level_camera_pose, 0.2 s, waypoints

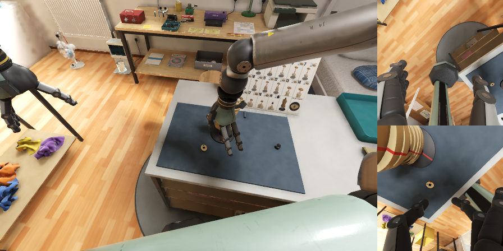R 107 509 358, -7 99 -8, 53 -3 -85, 46, tips 0 -33 145, 23 103 129, 0 31 147, -23 100 132. L -426 347 323, -1 100 1, 82 0 57, 126, tips 0 76 145, 23 -74 147, 0 -74 147, -23 -74 147. Base. Camera 678, 0 79 61, 100 0 0
R527627339493599492553497415046t500500500i500500500m500500500r500500500 L394587331499600501582500557126t500500500i500500500m500500500r500500500 B500500500

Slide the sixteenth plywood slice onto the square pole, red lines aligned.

R522640342491600496528499404047r500503497
